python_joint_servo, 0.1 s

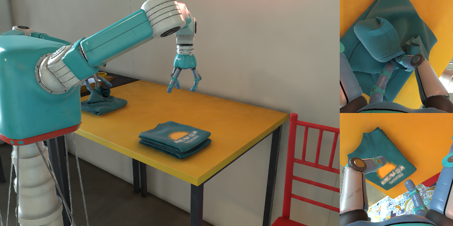R joints 123 81 -119 104 -64 75 -61, 450 -368 185, 1 0 -100, 11 -99 0, 48, tips 0 -31 123, 96 0 108, 0 30 123, -96 0 109. L joints 74 69 -76 118 -76 50 -27, 410 154 70, 1 -55 -84, 10 -83 54, 3, tips 0 7 123, 97 0 108, 0 -10 123, -102 0 103. Torso joints 372. Base. Camera -440 -1147 534, 67 65 -36, 69 -72 -1
right.servo_j([2.144, 1.414, -2.075, 1.815, -1.123, 1.301, -1.071])
right.gripper.move(0.048)
right.move_thumb(0.000, -0.031, 0.123)
right.move_index(0.096, 0.000, 0.108)
right.move_middle(0.000, 0.030, 0.123)
right.move_ring(-0.096, 0.000, 0.109)
left.servo_j([1.285, 1.209, -1.321, 2.058, -1.332, 0.865, -0.477])
left.gripper.move(0.003)
left.move_thumb(0.000, 0.007, 0.123)
left.move_index(0.097, 0.000, 0.108)
left.move_middle(0.000, -0.010, 0.123)
left.move_ring(-0.102, 0.000, 0.103)
torso.move(0.372)
base.move(0.000, 0.000, 0.000)

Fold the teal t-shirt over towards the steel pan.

right.move_index(0.096, 0.000, 0.109)
right.move_middle(0.000, 0.031, 0.123)
right.move_ring(-0.095, 0.000, 0.109)
left.servo_j([1.269, 1.223, -1.321, 2.059, -1.329, 0.860, -0.498])
left.gripper.move(0.000)
left.move_thumb(0.000, 0.004, 0.121)
left.move_index(0.097, 0.000, 0.107)
left.move_middle(0.000, -0.006, 0.121)
